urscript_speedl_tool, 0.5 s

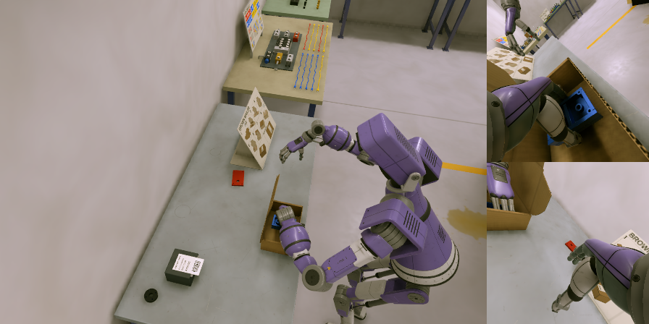R 284 1294 1322, -9 100 0, -96 -9 -28, 89, tips 15 -5 125, 21 99 125, 4 98 125, -13 99 122. L 225 1400 989, -10 99 3, -25 0 -97, 69, tips 15 -3 124, 21 -87 126, 3 -87 125, -13 -88 122. Base. Camera 2202, 1 71 71, 100 -2 0

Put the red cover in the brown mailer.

speedl(in_tool([0.000, 0.000, 0.000, 0.00, 0.00, 0.00]), a=5) # right
rq_move(20) # right
set_thumb([0.000, 0.000, 0.000]) # right
set_index([0.000, 0.000, 0.000]) # right
set_middle([0.000, 0.000, 0.000]) # right
set_ring([0.000, 0.000, 0.000]) # right
speedl(in_tool([-0.016, 0.000, -0.166, 0.00, 0.00, -0.01]), a=5) # left
rq_move(58) # left
set_thumb([0.000, -0.004, 0.001]) # left
set_index([0.000, -0.001, 0.000]) # left
set_middle([0.001, -0.001, 0.000]) # left
set_ring([0.000, -0.002, 0.000]) # left
set_base([0.000, 0.000, 0.000])
